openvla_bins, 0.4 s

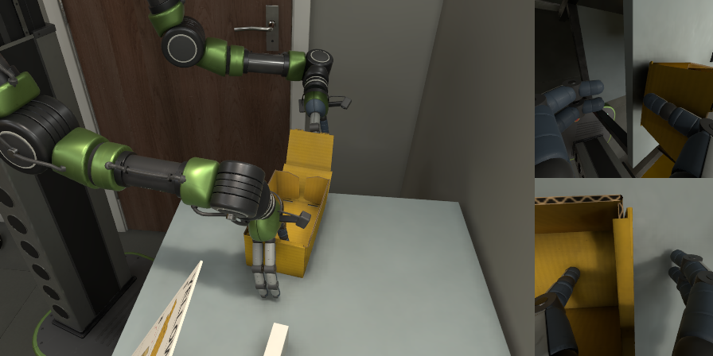R 20 166 829, 21 84 51, -25 55 -80, 114, tips 0 -66 145, 12 65 147, -12 66 147. L 127 -64 1054, 7 100 -1, -24 0 -97, 44, tips 0 31 129, 12 -30 131, -12 -30 131. Base. Camera 1476, -1 -80 -61

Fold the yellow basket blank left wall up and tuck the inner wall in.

128 128 128 128 128 128 202 128 128 127 128 128 128 128 128 128 117 154 83 97 121 131 90 128 128 128 128 128 128 128 128 128 128 128 128
